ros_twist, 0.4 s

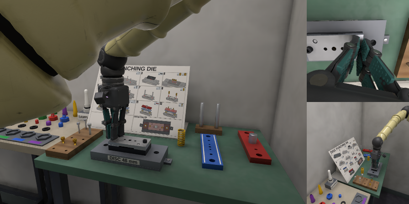R 562 -263 878, 0 1 -100, 50 87 1, 7. Base. Camera 21 -428 1114, 97 8 -24, 8 -100 0

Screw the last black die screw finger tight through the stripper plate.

twist: {linear: {x: 0.000, y: 0.001, z: -0.003}, angular: {x: 0.00, y: 0.01, z: -1.95}}
gripper: {position: 0.000}
cmd_vel: {linear: {x: 0.000, y: 0.000}, angular: {z: 0.000}}
